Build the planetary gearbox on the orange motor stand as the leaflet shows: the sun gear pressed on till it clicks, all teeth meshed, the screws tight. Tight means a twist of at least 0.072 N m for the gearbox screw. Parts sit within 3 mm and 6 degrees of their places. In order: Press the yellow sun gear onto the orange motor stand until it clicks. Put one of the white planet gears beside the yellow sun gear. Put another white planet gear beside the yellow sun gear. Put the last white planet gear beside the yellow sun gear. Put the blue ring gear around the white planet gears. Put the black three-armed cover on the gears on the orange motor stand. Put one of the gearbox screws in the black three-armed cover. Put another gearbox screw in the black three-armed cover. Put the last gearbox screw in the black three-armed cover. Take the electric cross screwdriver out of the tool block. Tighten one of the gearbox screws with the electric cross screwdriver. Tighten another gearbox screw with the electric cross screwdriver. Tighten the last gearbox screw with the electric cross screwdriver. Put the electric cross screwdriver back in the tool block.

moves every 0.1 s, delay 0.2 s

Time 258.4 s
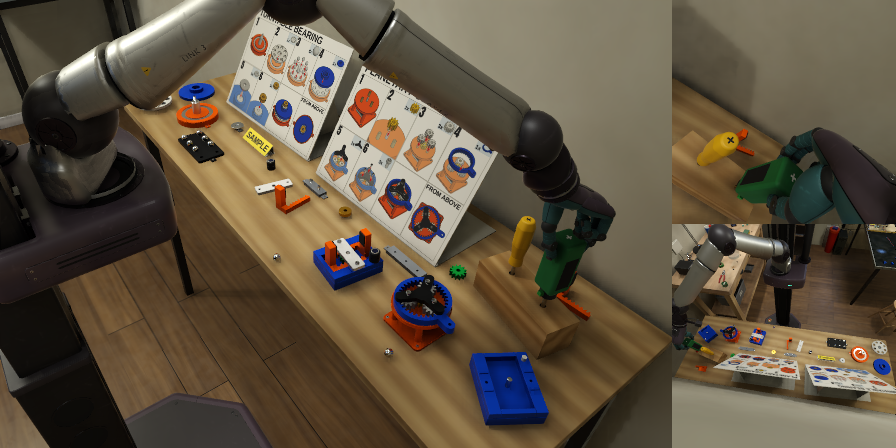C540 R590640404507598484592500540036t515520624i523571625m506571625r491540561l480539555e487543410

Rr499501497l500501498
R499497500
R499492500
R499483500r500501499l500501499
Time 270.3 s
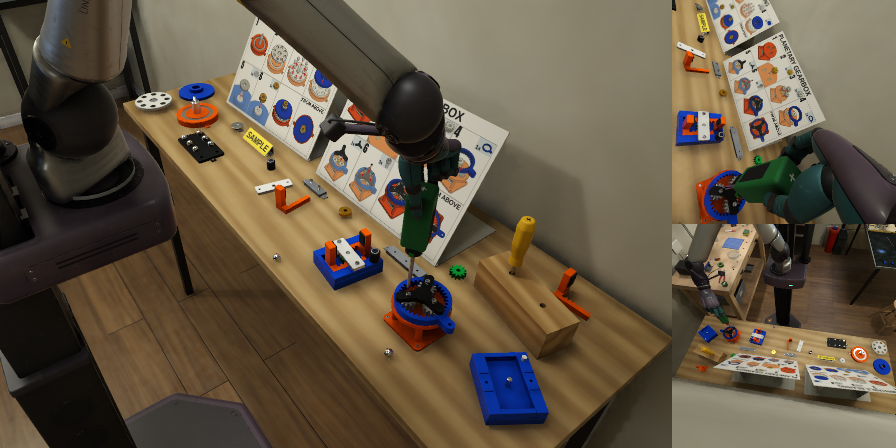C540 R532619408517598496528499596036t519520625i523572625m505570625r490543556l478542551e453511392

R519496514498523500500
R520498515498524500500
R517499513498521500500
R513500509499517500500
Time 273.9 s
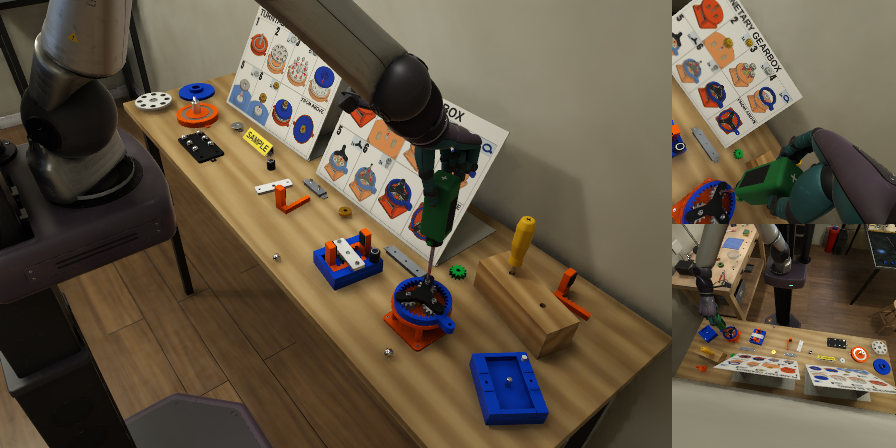C540 R541620415516598490561498579036t514520624i524570625m506571625r490543556l478542551e453510398

hold
R498506500
Rt506532490i498484495
hold
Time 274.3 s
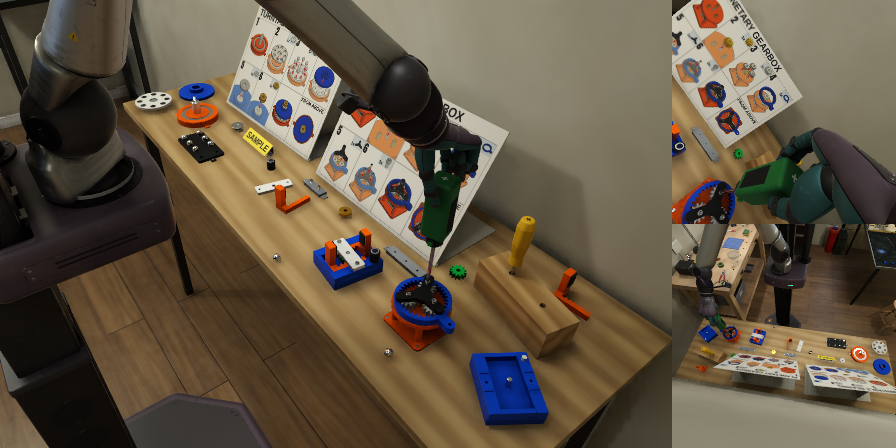C540 R541620415517598490561498579036t513520624i524570625m506571625r490543556l478542551e454510398

R499506499
R499506499
hold
hold
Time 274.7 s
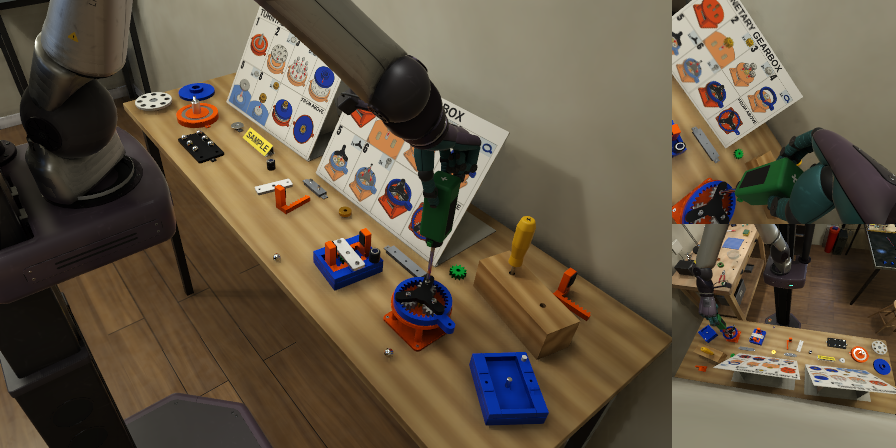C540 R541620415517598490561498579036t513519624i524570625m506571625r490543556l478542551e453510398

R498506499
hold
hold
R499506500
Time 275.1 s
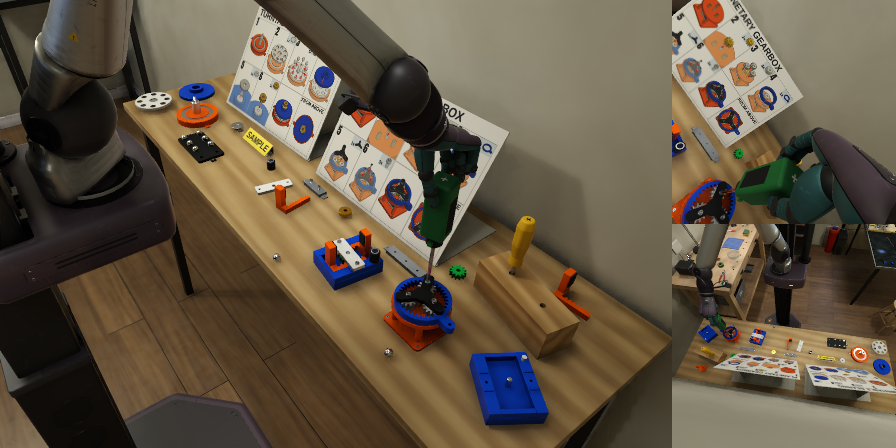C540 R541620415517598490561498579036t513519624i524570625m506571625r490543556l478542551e454510398

Rt507532491
R499506500
hold
hold
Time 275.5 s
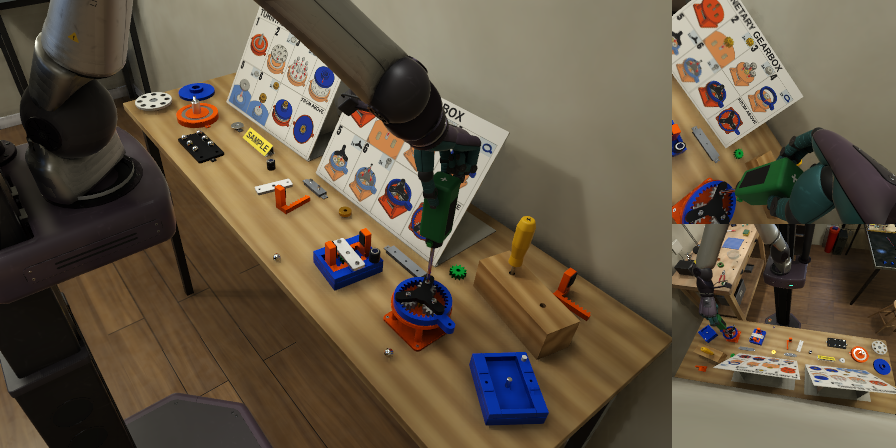C540 R541621415517598490561498579036t514519624i524570625m506571625r490543556l478542551e454510398

hold
R498506499
hold
hold
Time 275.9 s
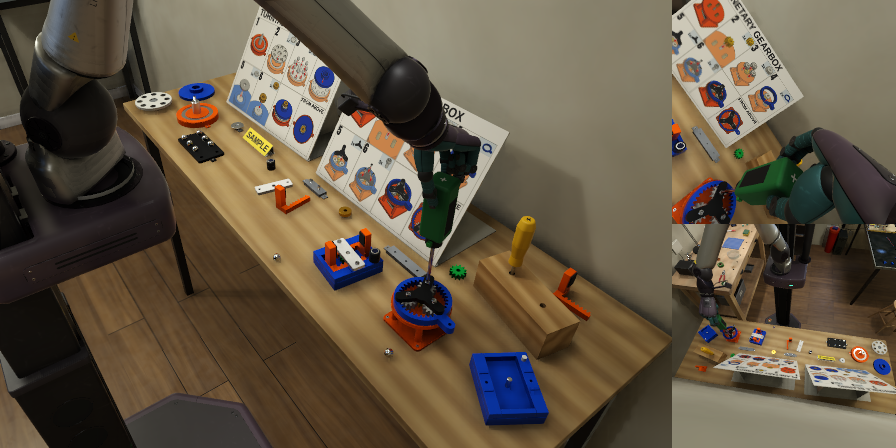C540 R541621415516598490561498579036t515519624i524570625m506570625r490543556l478542551e454510398

R499506499
hold
hold
R499506500
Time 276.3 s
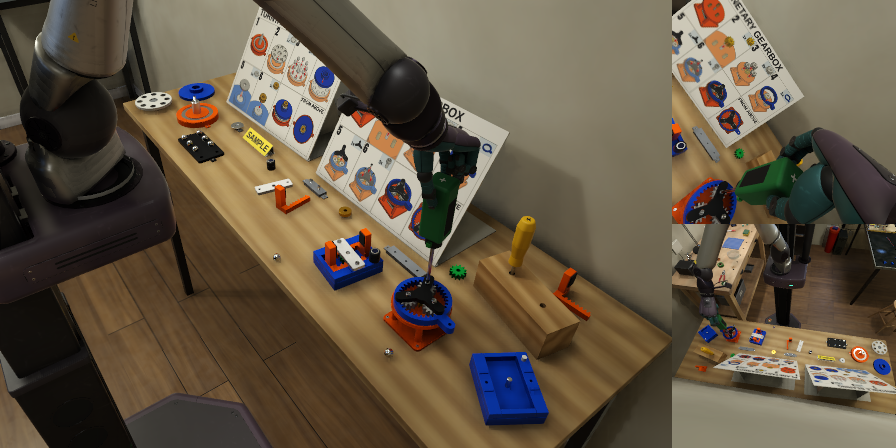C540 R541621415516598490561498579036t515519624i524570625m506570625r490543556l478542551e454510398

hold
hold
Rt503533490i498485496
R499505499
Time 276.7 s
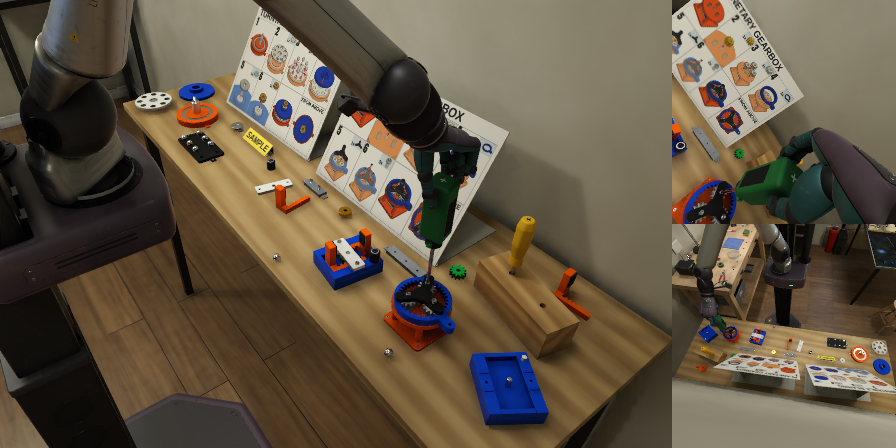C540 R541621415516598490561498579036t515519624i524570625m506570625r490543556l478542551e454510398

hold
Rt508532490
hold
Rt514532491i499487497m499482494
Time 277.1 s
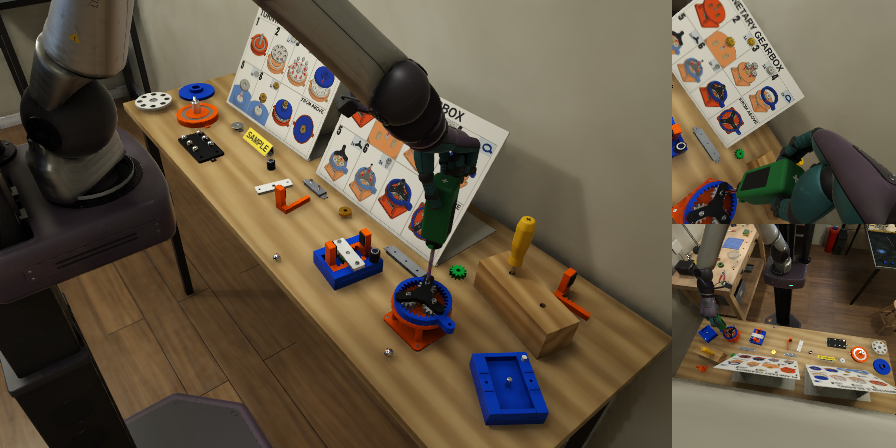C540 R541621415517598490560498580036t508520624i523569625m506572625r490543556l478542551e454511398

Rt517533490
hold
Rt522534490i498492498
Rt523535490
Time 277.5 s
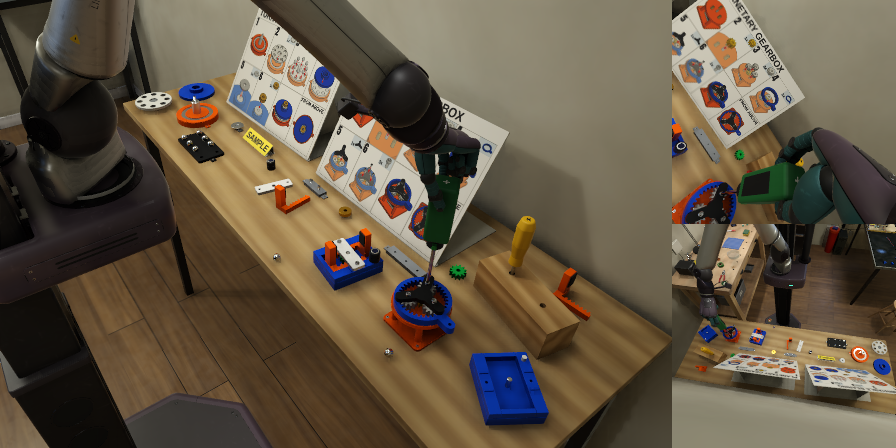C540 R541622415517598491559497580035t503519623i524565624m507572624r490543556l478542551e454511397

Rt524535489i497491497
Rt525535489
R498501499t526535489
R498498499500502501500
R498497498500497501500
R498497498500492501500
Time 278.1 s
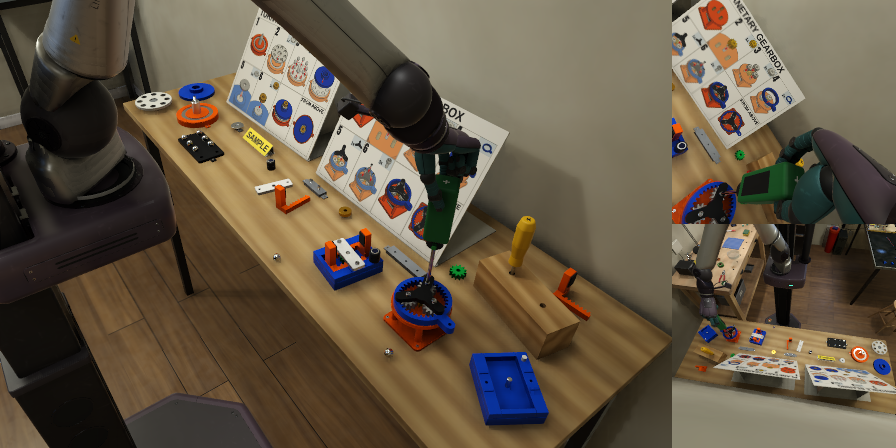C540 R541622415517598491559497581035t504519623i523566624m507572624r490543556l478542551e455511397

R498497498499486500500
R497497498499482500500
R497498499500479500500
R497498499500478500500t520535488i498487497
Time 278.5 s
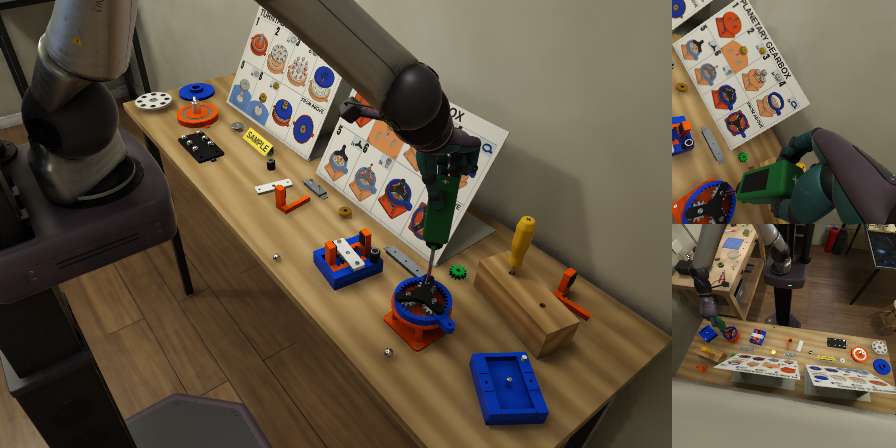C540 R541621415517598493549498587036t509519624i523568624m507572625r490543556l478542551e455512396

R497497500500478500500
R497497500500479500500
R498496500501481500500t511534488i498484495
R498495500501484500500t508533489i498483495
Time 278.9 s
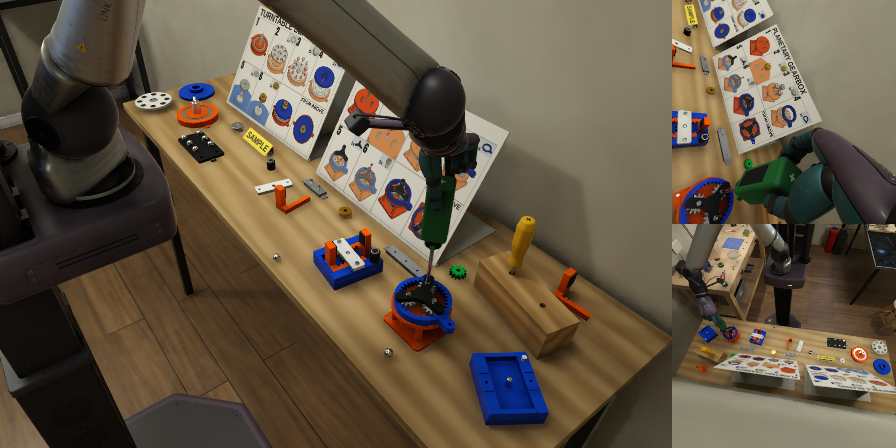C540 R540621414518598497525499597036t520519624i523570625m506570625r490543556l478542551e459514394

R498495500501487500500
R498494500501490500500t502532490m499487495
R498494500501493500500
Rt498532490m500488495
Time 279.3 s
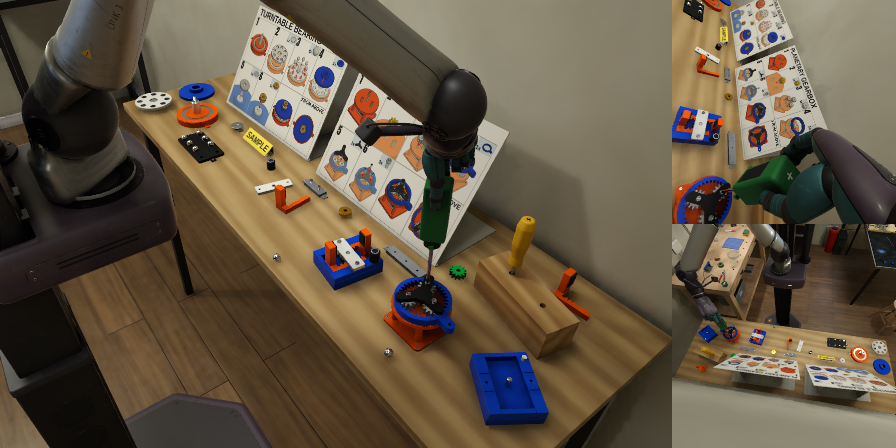C540 R540621414518598500507498600035t526520624i523571625m505568625r490543556l478542551e462517392

hold
Rt495532491m501489496
Rt494532490
hold
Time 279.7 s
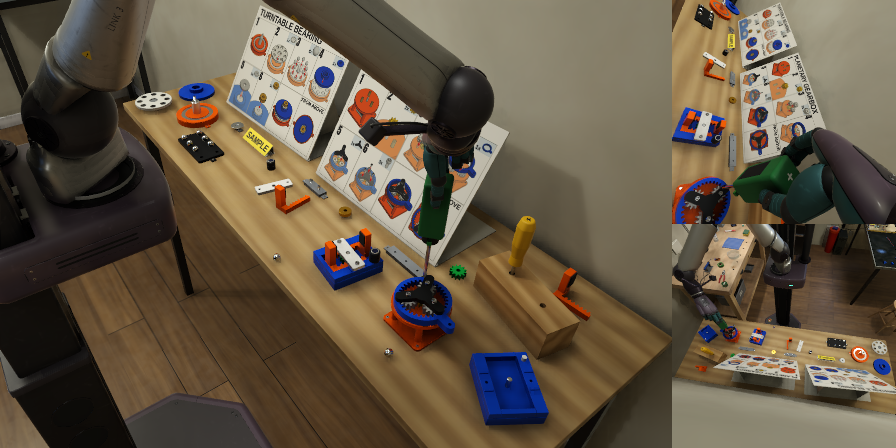C540 R540620415518598502502498600035t526520624i522571625m505567625r490543556l478542551e463518391

Rt495532490m500487494
R498495499500502500500
R499492498500505500500t496532490i499483495
R499491496500511500500
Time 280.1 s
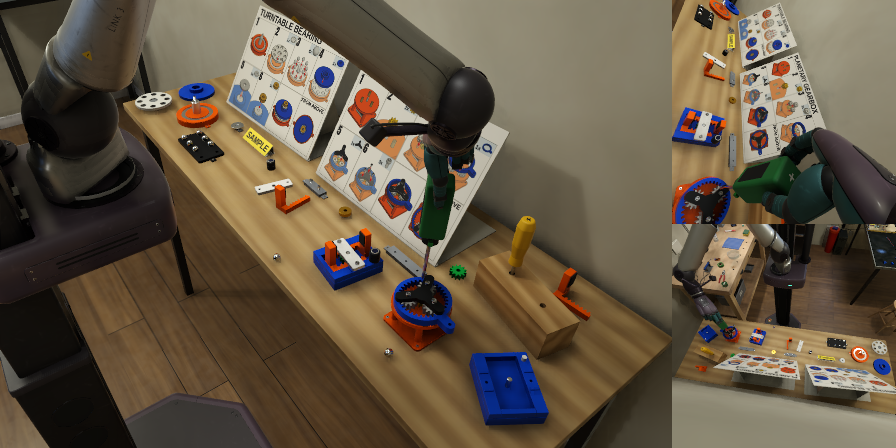C540 R540620415518598502502497600036t521520624i523571625m505569625r490543556l478542551e463518391

R500494493500517500500
R500496491499521500500
R500498490499524500500t499532491
R500498490500525500500
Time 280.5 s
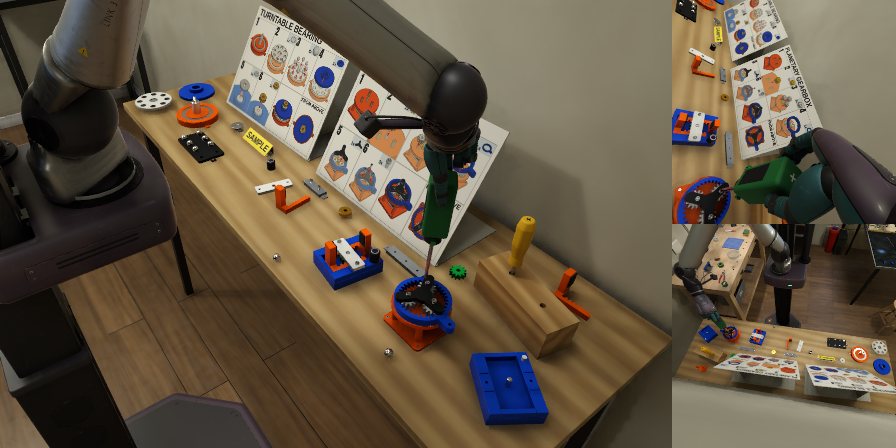C540 R541618413518598500514497599036t517520624i523571625m506570625r490543556l478542551e460516392

R500498489500525499500
R501498489500525499500t500533490i499485496
R501498489499525500500
R501498490500525500500
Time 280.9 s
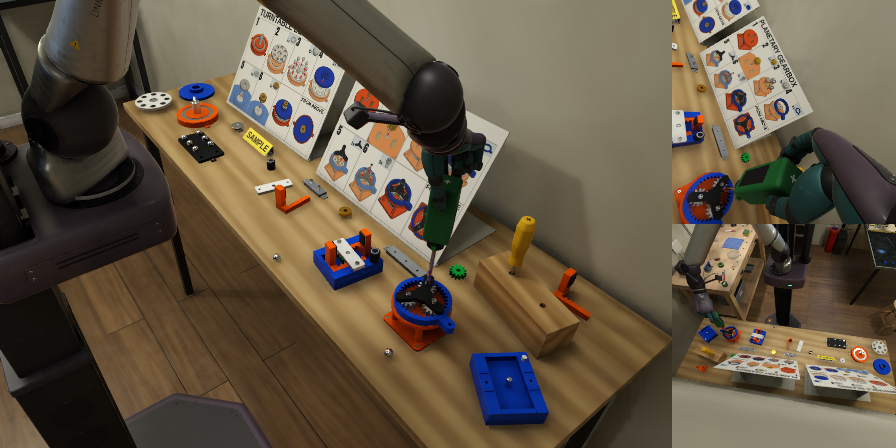C540 R541618410517598495540498592036t515519625i523570625m506570625r490543556l478542551e456513393

R501498490500525500500
R501498489500525500500
R501498489499524500500
R500499491499520500500
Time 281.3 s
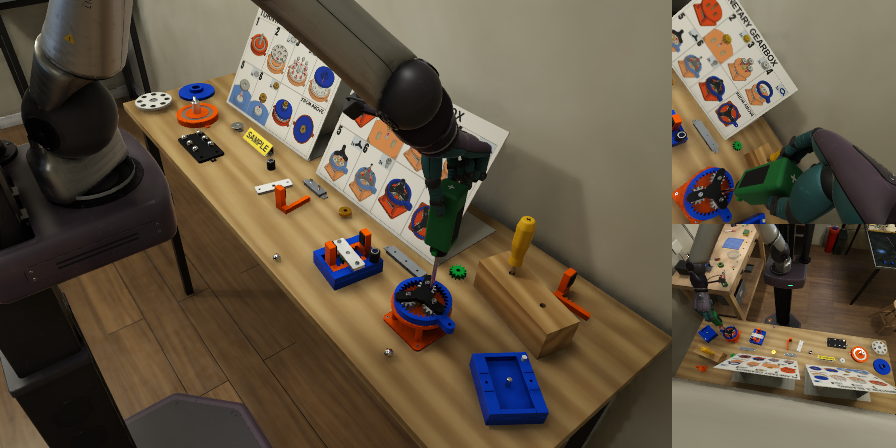C540 R542618406515598490563498577036t514519625i524570625m506571625r490543556l478542551e453510396

R500500494500515500500
R499500496
Rt503532490m499484493
hold
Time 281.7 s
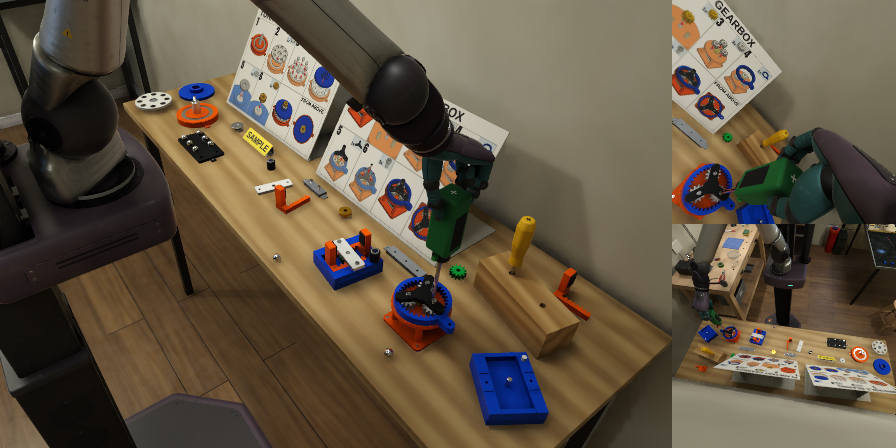C540 R542618403512598487578498562036t514519625i524570625m506571625r490543556l478542551e451509399

R499499499499501499500
hold
R498498500
R498498500500500500500
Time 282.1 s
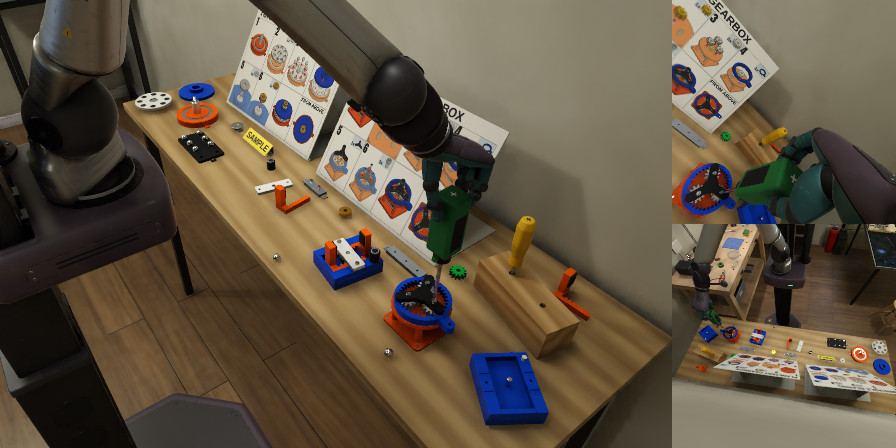C540 R542619403512598487580498560036t514519625i524570625m505570625r490543556l478542551e451509399

hold
hold
R498499500
R498499501
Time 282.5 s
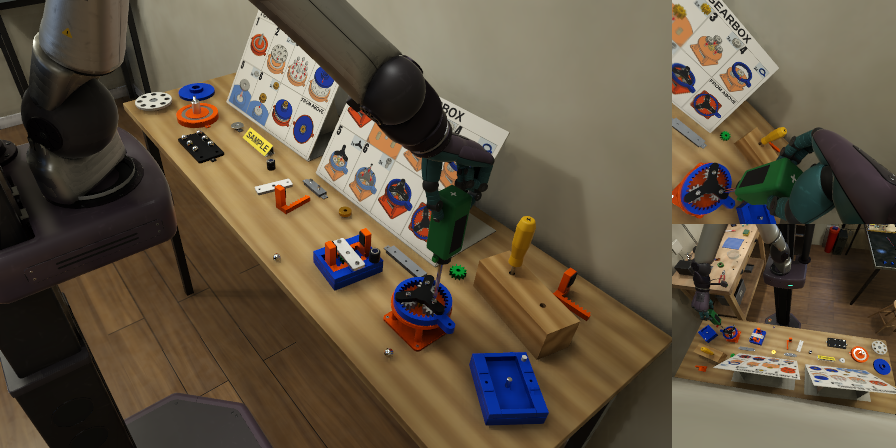C540 R542618403512598487580498560036t514519625i523570625m505570625r490543556l478542551e451509399

hold
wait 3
R498500500
R498501500
R498503500
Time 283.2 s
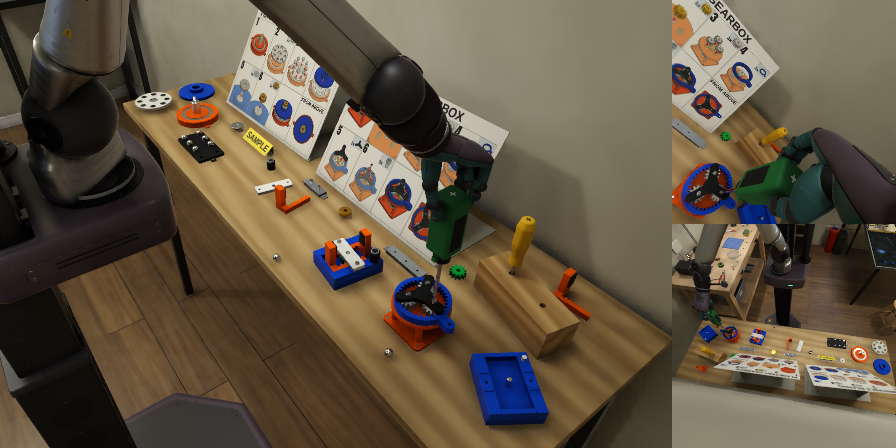C540 R542619403512598487580498560036t514519625i523570625m505570625r490543556l478542551e451509399

R499503500
hold
hold
hold
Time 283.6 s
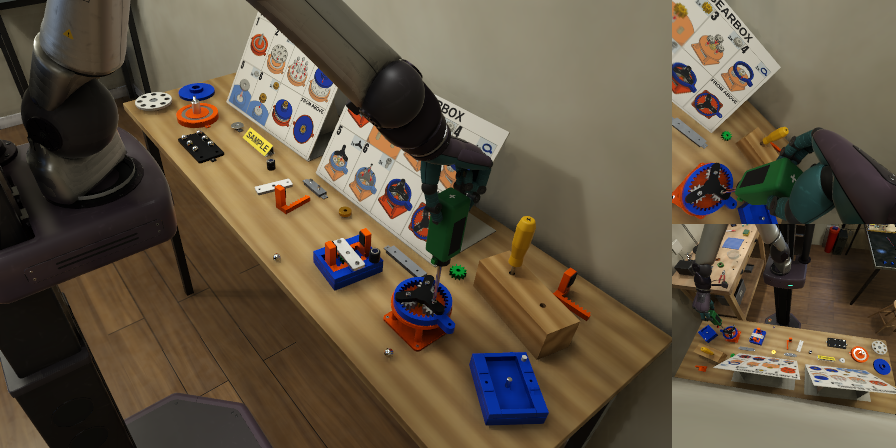C540 R542620403512598487580498560036t514519625i523570625m505570625r490543556l478542551e451509398

R498503499
R498505499
R498506499
R498506500
hold
R499506500
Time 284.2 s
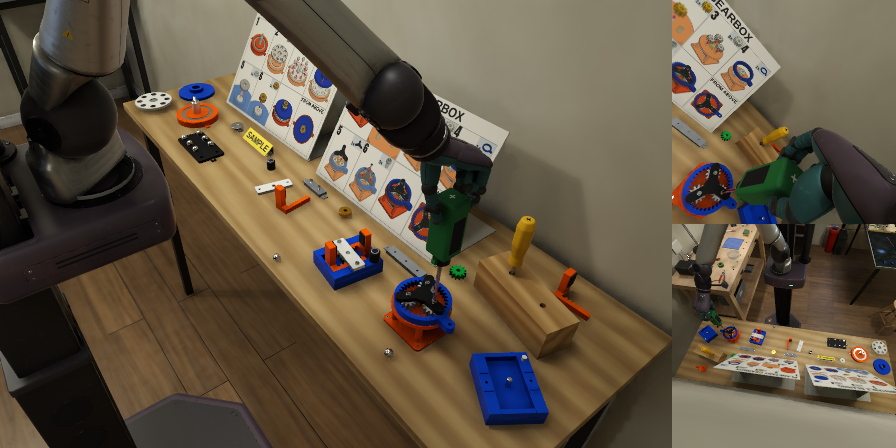C540 R542620403513598487580498560036t514519624i523570625m505571624r490543556l478542551e452509398

hold
R499506499t505533490m500484495
R498506499
R498506499
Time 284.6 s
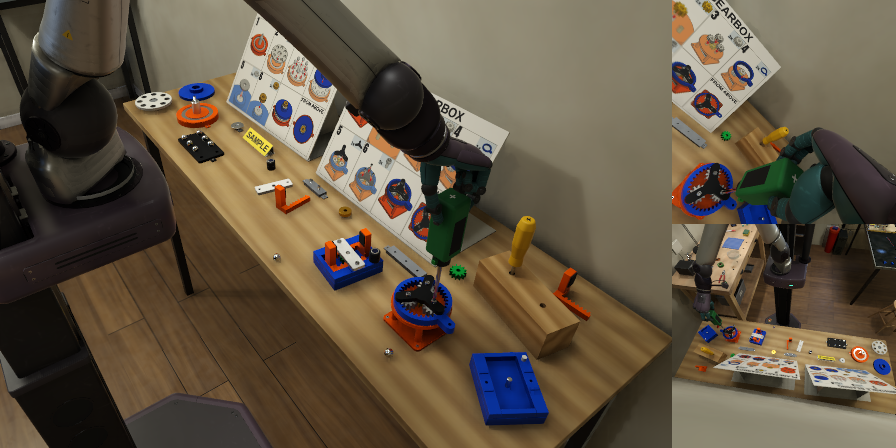C540 R542620404513598486580498560036t513519624i523570625m505571624r490543556l478542551e452509398

hold
hold
hold
R498506499
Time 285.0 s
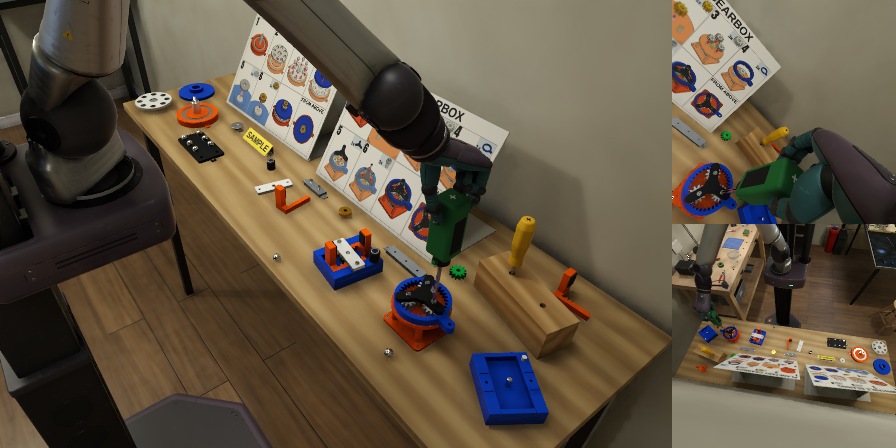C540 R542620403513598486580498560036t513519624i523570625m505571625r490543556l478542551e452509398

hold
hold
R498506500t506533490
hold
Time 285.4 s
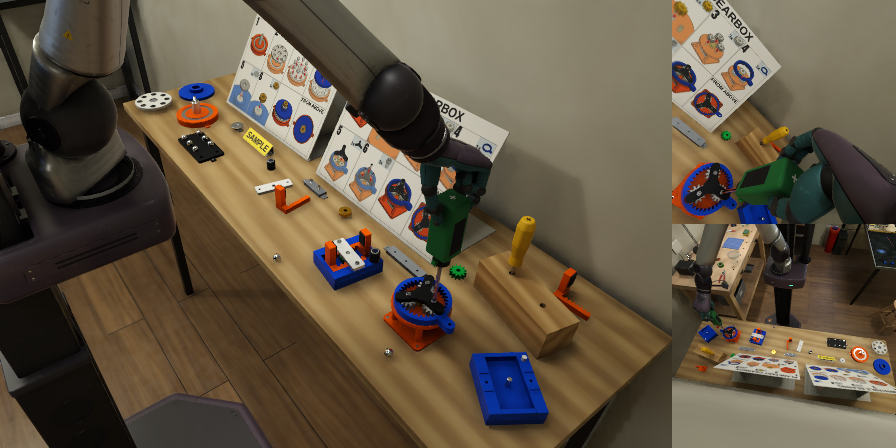C540 R542621403513598486580498560036t513519624i523570625m505571625r490543556l478542551e452509398

hold
hold
R499506499
hold
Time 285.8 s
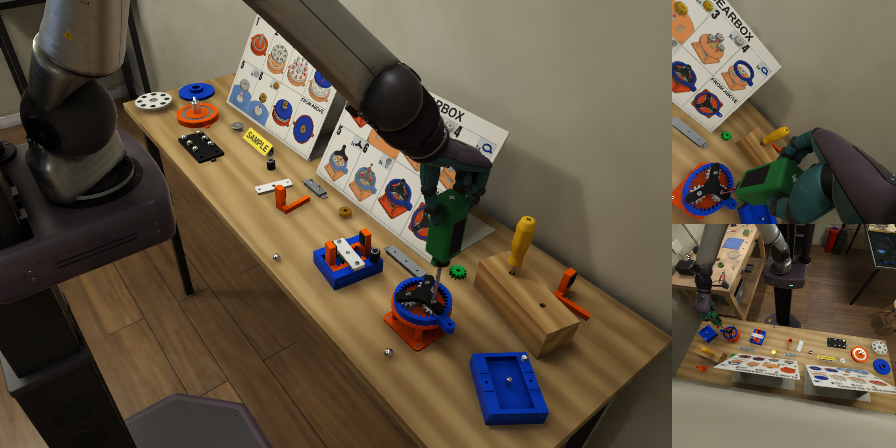C540 R542621404513598486580498560036t514519624i523570625m505571625r490543556l478542551e452509398

R499506499
hold
R498506500
hold
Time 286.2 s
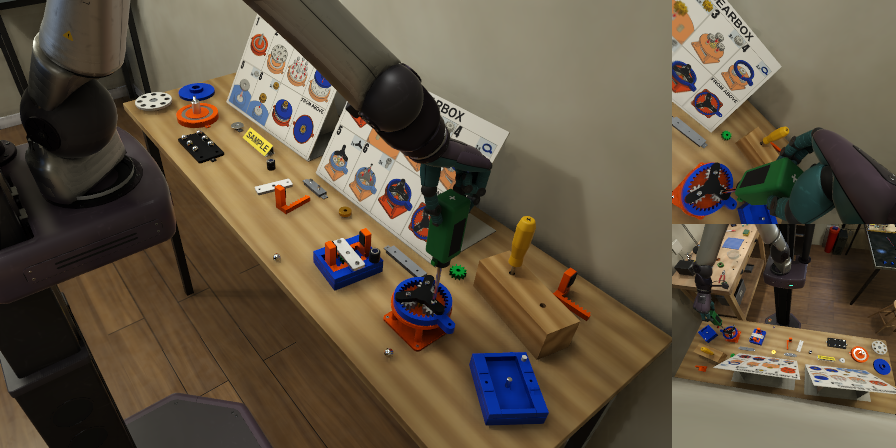C540 R542621403513598486580498560036t514519624i523570625m505571625r490543556l478542551e452510398

hold
R498506499
hold
R498506499
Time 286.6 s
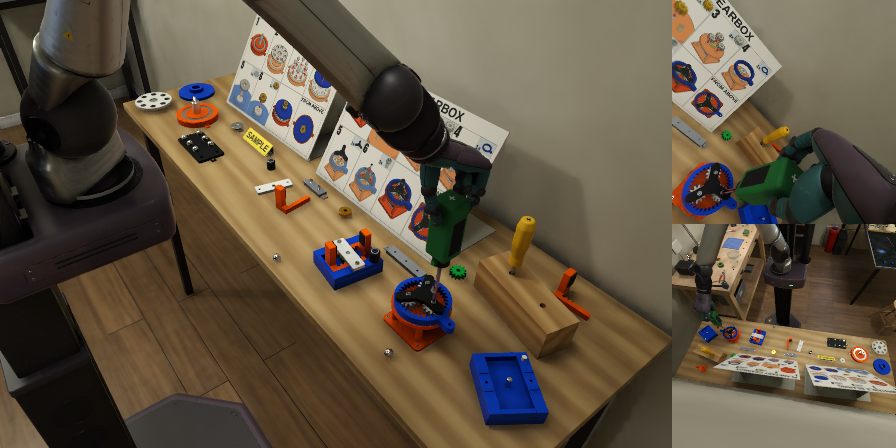C540 R542621404513598486580498560036t514519624i523570625m505571625r490543556l478542551e452510398

hold
hold
hold
hold
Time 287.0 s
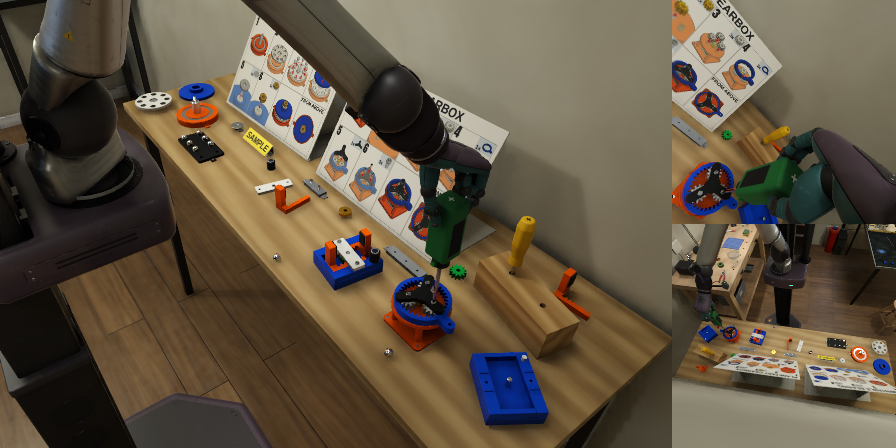C540 R542621403513598486580498560036t514519624i523570625m505571625r490543556l478542551e452510397

hold
Rt508533490
R499505499
Rt513533490m500482494
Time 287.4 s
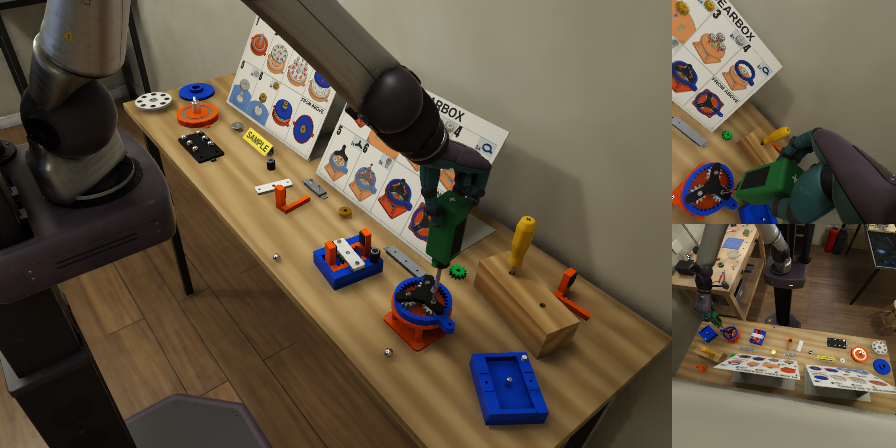C540 R542621404513598486579498561036t511519624i524569625m505571625r490543556l478542551e452510397

hold
Rt519534490i498489497
Rt522534490i498491498
Rt523535490m497481494
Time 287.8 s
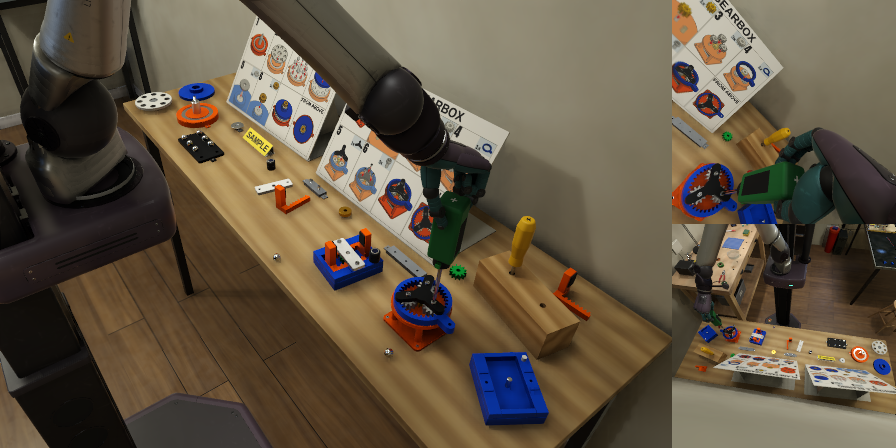C540 R542622404513598487579497562035t504519623i524566624m508572624r490543556l478542551e453510396

hold
R498501498t524535489i497490497
R498498498500502501500t525535488
R498497498500498501500
R497497498500492501500e502501501
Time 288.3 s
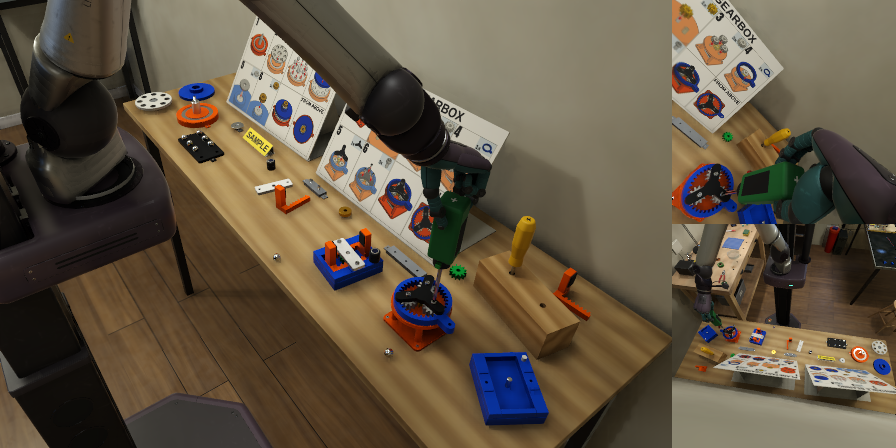C540 R542622404513598487578497562035t505519624i524566624m507572625r490543556l478542551e453510396

R497497498499486500500
R497497499499482500500
R497497499500479500500
R497497500500478500500t519534488i498486496m499482493
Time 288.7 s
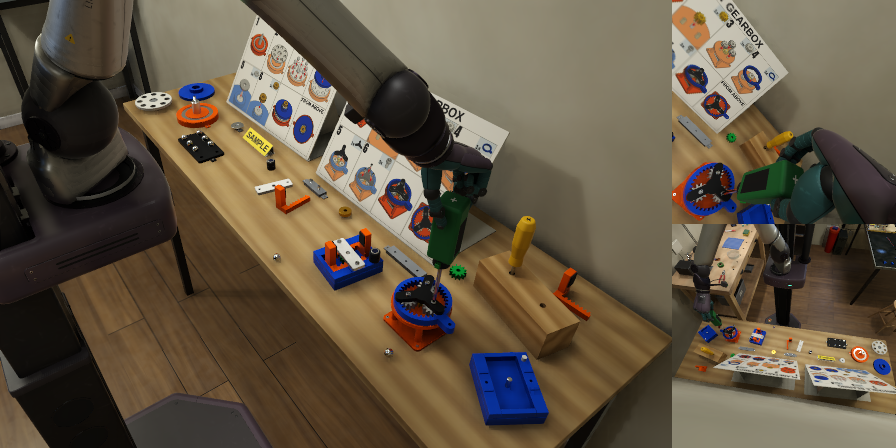C540 R542621403514598489572498569036t510519624i523568625m506572625r490543556l478542551e453511396

R496497500500478500500
R497497500500479500500
R497496500500482500500t510533489i498484496m500485494
R498495500501484500500
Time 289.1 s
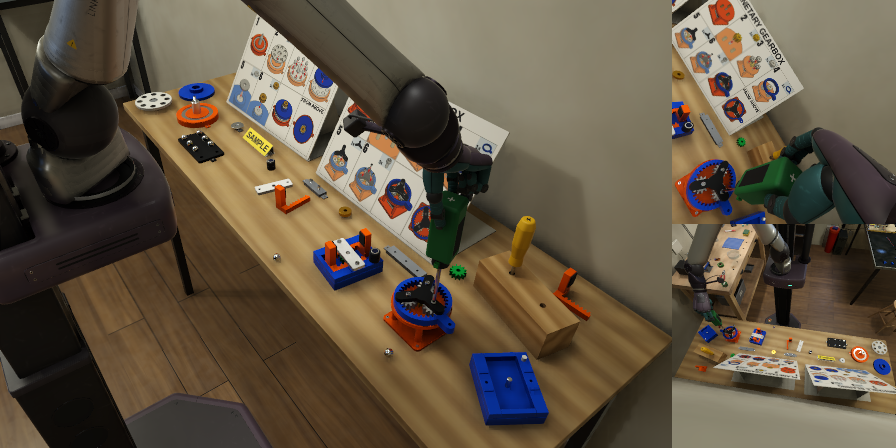C540 R542621403516598492552498585036t519519624i523570625m505570625r490543556l478542551e456513393

R498494500501487500500t504532490m500487495
R498494500501490500500t501532490
R498494500500493500500t499531491i500482495
Rt497531491
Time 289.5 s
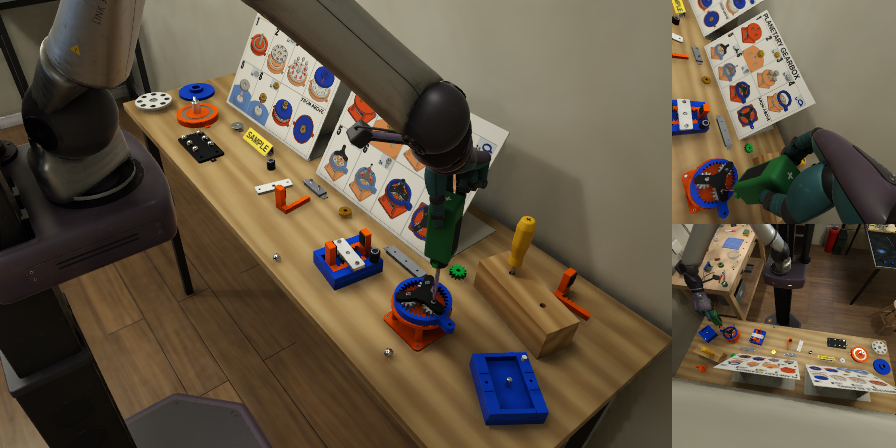C540 R542621403517598495535499594035t526520624i522572626m505568625r490543556l478542551e458515390

Rt495530491
R499499500501500500500
Rt494531490
R498498500
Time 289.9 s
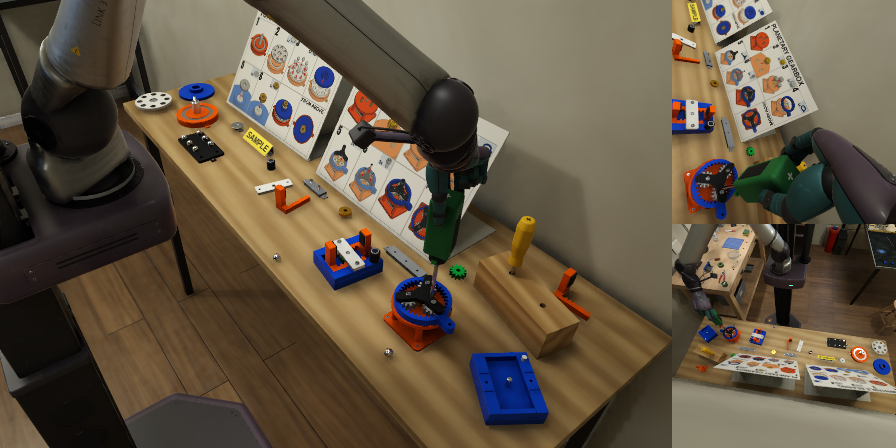C540 R542620403517598496529499596035t525520624i523572626m504568625r490543556l478542551e459515390

R498497500t494532490m501487495
R498493501
R499486501
R503477500500501500500t498531490i499483495m500484493
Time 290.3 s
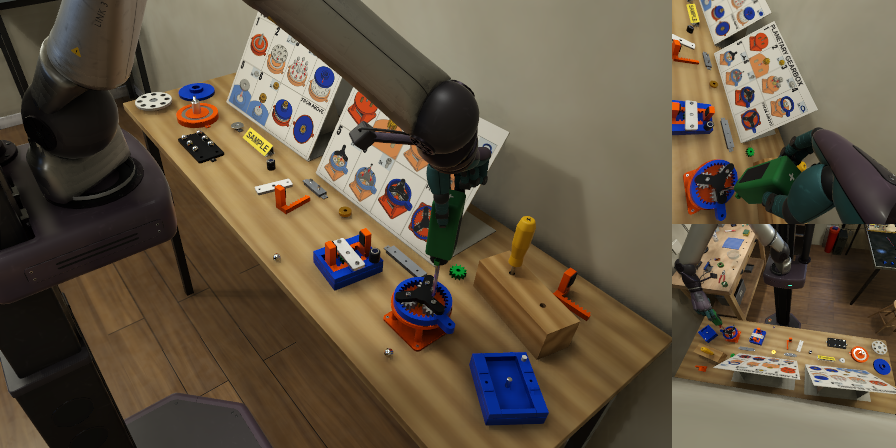C540 R542620403517598497529498596036t520520625i523571625m505570625r490543556l478542551e459516389

R509469500499504500500
R526469500499510500500
R542474501499516500500
R556482500499521500500
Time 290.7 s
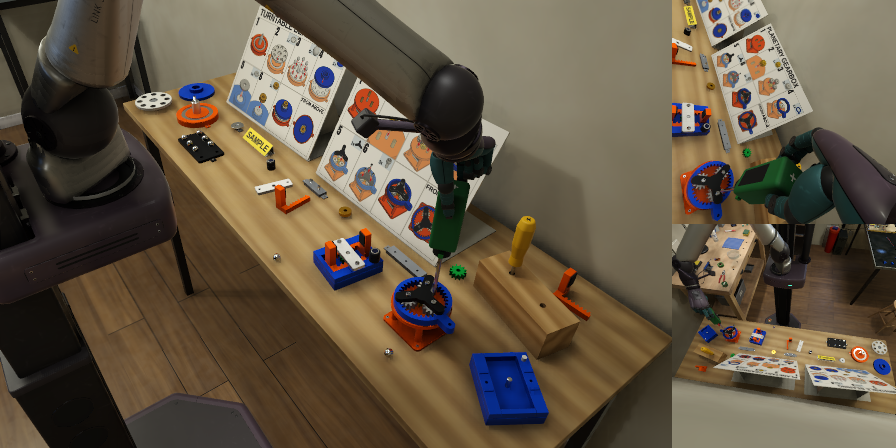C540 R543614403517598497530498595036t517519624i524570625m506570625r490543556l478542551e457514391

R562489501500523500500
R565495501500524500500
R565500501500525500500
R565505501499525500500
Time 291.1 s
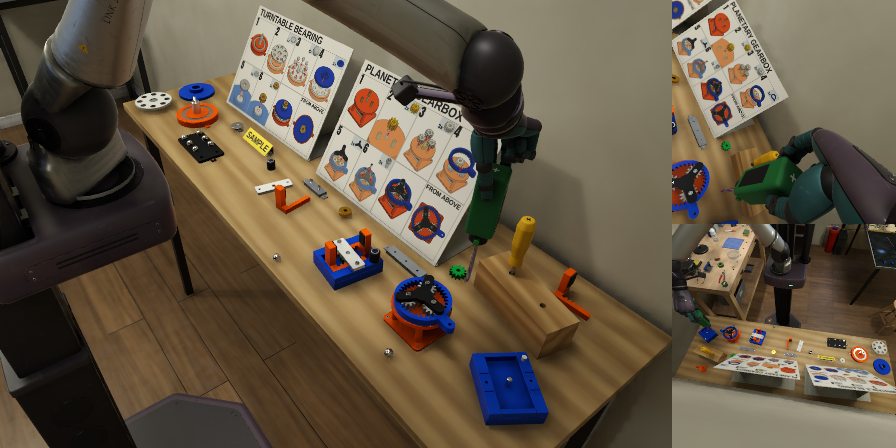C540 R558608403515599492548499588036t516519624i524570625m506570625r490543556l478542551e462517394

R563511501499524500500
R554517501499522500500t500532490i498485496m499484494
R543522501499518499500
R528522501499513499500
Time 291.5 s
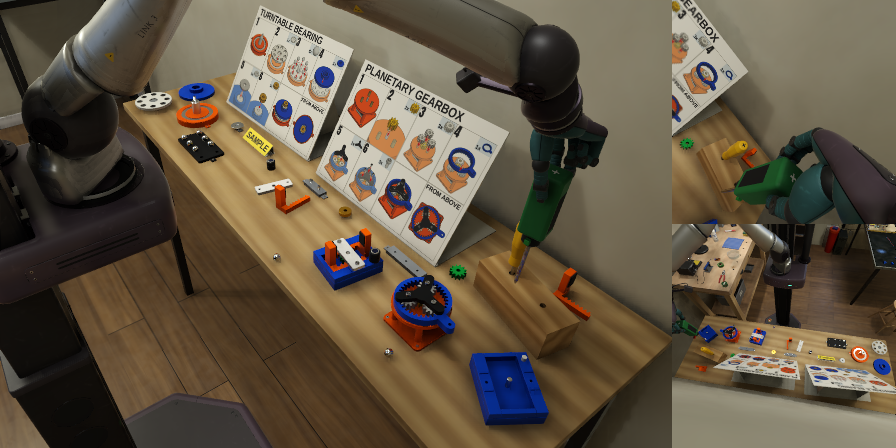C540 R579609403511599488569500572036t516519624i524570625m506571625r490543556l478542551e475526400

R515519500500508499500
R506512500
hold
R499501500
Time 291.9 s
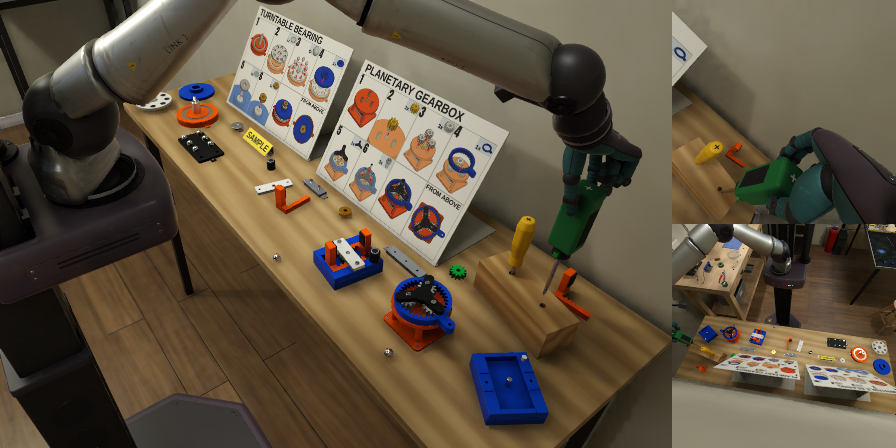C540 R590616403509599486580501560036t515519624i524570625m505571625r490543556l478542551e483536404

hold
hold
hold
R497502501500503499500
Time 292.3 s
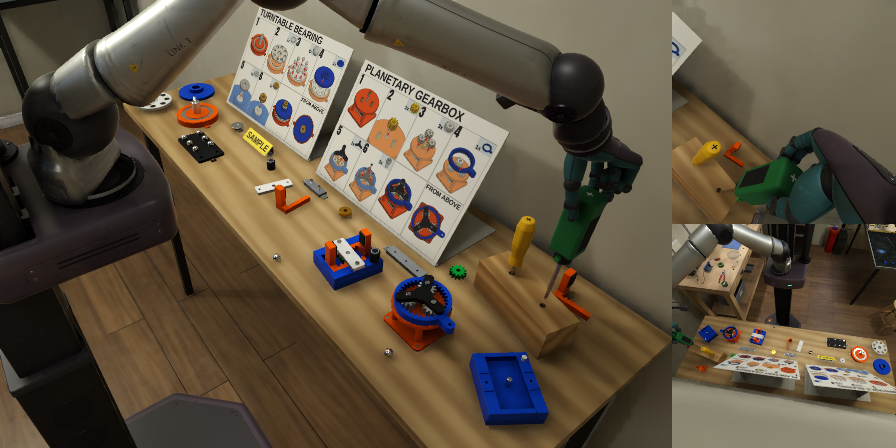C540 R591618403509599486581500558036t515519624i524570625m505571625r490543556l478542551e483537404

R496507502500505498500
R495512503500506497500e499497508
R496514503500506497500
R496514501
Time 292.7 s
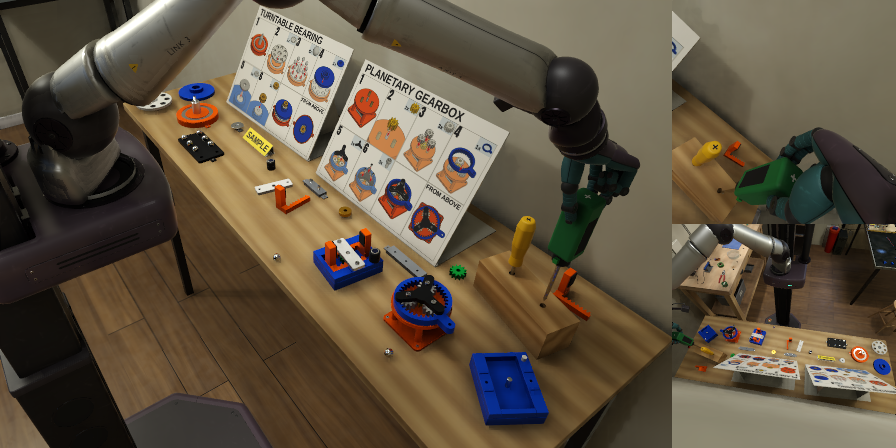C540 R591620403510599486583499556036t515519624i524570625m505571625r490543556l478542551e483536404

R497512501
R498507500
hold
hold
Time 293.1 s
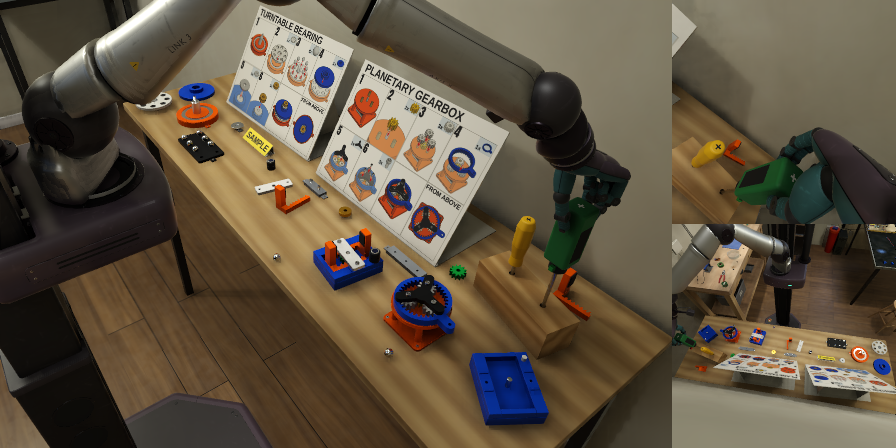C540 R590625403511598486585498552036t515519624i524570625m505571625r490543556l478542551e483536406

hold
R498504501
R498511501
R498522501
R498530500
